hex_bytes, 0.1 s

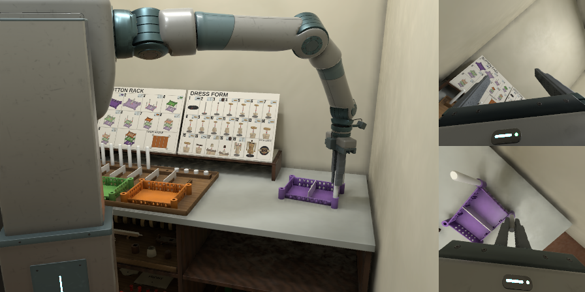R 411 522 1325, 0 100 0, 23 0 -97, 15. L -587 278 1450, 37 -37 85, 38 -78 -50, 128. Base. Camera 624, 0 28 96, 100 0 0

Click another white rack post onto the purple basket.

8067FE7F6800800800FFF7F8803806800800800000800800800
